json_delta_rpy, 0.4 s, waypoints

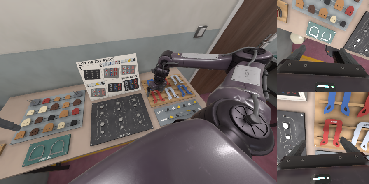R 406 -361 77, 4 5 -100, -10 -99 -5, 110. L 445 360 274, 0 0 -100, 0 -100 0, 110. Base. Head -31 53. Camera 118 -40 633, 51 -32 -80, -52 -85 0

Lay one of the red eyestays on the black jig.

{"right": {"position": {"x": -20.2, "y": -32.0, "z": -9.2}, "rotation": {"roll": -2.5, "pitch": 2.2, "yaw": -10.2}}, "left": {"position": {"x": 0.0, "y": 0.0, "z": -0.1}}, "base": {"forward": 0.0, "left": -0.1, "turn_left": 0.0}}
